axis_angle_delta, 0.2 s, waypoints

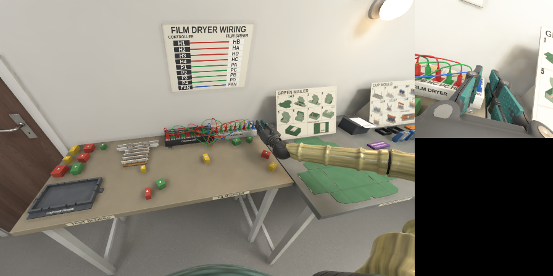R 782 -543 111, 99 -10 -3, -10 -100 -1, 18. Base. Head -17 38. Camera 133 -26 615, 75 -23 -62, -29 -96 0

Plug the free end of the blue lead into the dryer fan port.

position: -4.4 0.4 3.1; rotation: -0.21 -0.98 0.00 0.5; gripper: 5.8
base: 0.0 0.0 0.0
